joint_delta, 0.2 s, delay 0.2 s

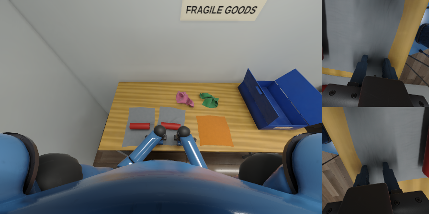R joints -18 -17 109 0 -92 -68, 313 -138 13, 0 0 -100, 100 -7 0, 33. L joints -41 -6 99 0 -94 -53, 319 6 13, 0 0 -100, -100 7 0, 35. Torso joints 755. Base. Head 0 58. Camera 98 0 866, 53 0 -85, 0 -100 0

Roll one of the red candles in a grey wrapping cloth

R505506491500504496490 L506508488501505494488 B500500500
